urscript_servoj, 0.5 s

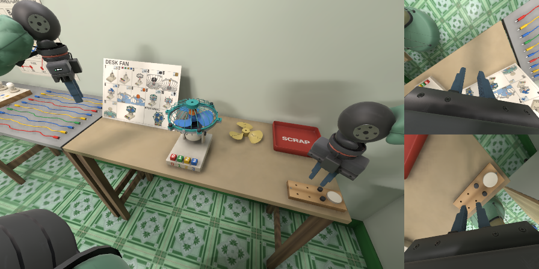R joints 122 51 -125 137 -83 70 108, 529 -188 92, 1 1 -100, -49 -87 -1, 21. L joints 132 100 -106 125 99 -114 -13, 459 603 247, 0 0 -100, 65 76 0, 28. Torso joints 521. Camera 137 33 510, 71 27 -65, 36 -93 0
servoj([2.1329, 0.8955, -2.1740, 2.3845, -1.4432, 1.2174, 1.8794]) # right
rq_move(206) # right
servoj([2.3119, 1.7401, -1.8582, 2.1763, 1.7342, -1.9933, -0.2186]) # left
rq_move(189) # left
set_torso([0.521])

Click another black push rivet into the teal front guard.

servoj([2.0689, 1.0014, -2.1626, 2.4225, -1.5228, 1.2661, 1.8581]) # right
servoj([2.3110, 1.7403, -1.8592, 2.1739, 1.7329, -1.9928, -0.2211]) # left
